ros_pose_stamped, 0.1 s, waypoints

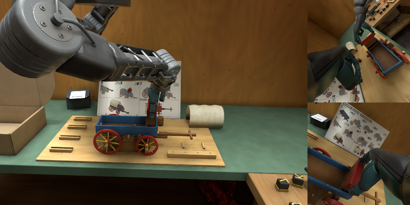R 209 -57 989, -10 6 -99, -18 98 8, 80, tips 15 0 125, 24 97 127, 6 95 125, -10 43 56. L -13 -28 1073, -4 17 -98, -98 -22 1, 0, tips 16 -40 106, 20 -51 107, 7 -44 68, -10 -41 60. Base. Camera 372 -778 1308, -20 91 -37, 97 23 3
right_pose: {position: {x: 0.2090, y: -0.0569, z: 0.9887}, orientation: {x: 0.092, y: -0.994, z: -0.036, w: 0.048}}
right_gripper: {position: 0.0802}
right_thumb: {thumb_x: 0.0153, thumb_y: 0.0004, thumb_z: 0.1253}
right_index: {index_x: 0.0237, index_y: 0.0967, index_z: 0.1270}
right_middle: {middle_x: 0.0057, middle_y: 0.0946, middle_z: 0.1253}
right_ring: {ring_x: -0.0102, ring_y: 0.0429, ring_z: 0.0557}
left_pose: {position: {x: -0.0130, y: -0.0282, z: 1.0734}, orientation: {x: -0.778, y: 0.623, z: 0.070, w: 0.052}}
left_gripper: {position: 0.0000}
left_thumb: {thumb_x: 0.0165, thumb_y: -0.0397, thumb_z: 0.1056}
left_index: {index_x: 0.0200, index_y: -0.0511, index_z: 0.1071}
left_middle: {middle_x: 0.0067, middle_y: -0.0441, middle_z: 0.0677}
left_ring: {ring_x: -0.0103, ring_y: -0.0415, ring_z: 0.0604}
base: {forward: 0.0000, left: 0.0000, turn_left: 0.000}

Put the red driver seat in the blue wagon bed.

right_pose: {position: {x: 0.2101, y: -0.0596, z: 0.9845}, orientation: {x: 0.092, y: -0.994, z: -0.036, w: 0.048}}
right_gripper: {position: 0.0659}
right_thumb: {thumb_x: 0.0143, thumb_y: 0.0144, thumb_z: 0.1253}
right_index: {index_x: 0.0237, index_y: 0.0953, index_z: 0.1279}
right_middle: {middle_x: 0.0066, middle_y: 0.0830, middle_z: 0.1243}
right_ring: {ring_x: -0.0102, ring_y: 0.0430, ring_z: 0.0558}
left_pose: {position: {x: -0.0132, y: -0.0283, z: 1.0734}, orientation: {x: -0.778, y: 0.623, z: 0.068, w: 0.050}}
left_gripper: {position: 0.0005}
left_thumb: {thumb_x: 0.0179, thumb_y: -0.0417, thumb_z: 0.1049}
left_index: {index_x: 0.0199, index_y: -0.0502, index_z: 0.1071}
left_middle: {middle_x: 0.0066, middle_y: -0.0441, middle_z: 0.0678}
left_ring: {ring_x: -0.0103, ring_y: -0.0415, ring_z: 0.0589}
base: {forward: 0.0003, left: 0.0001, turn_left: 0.000}
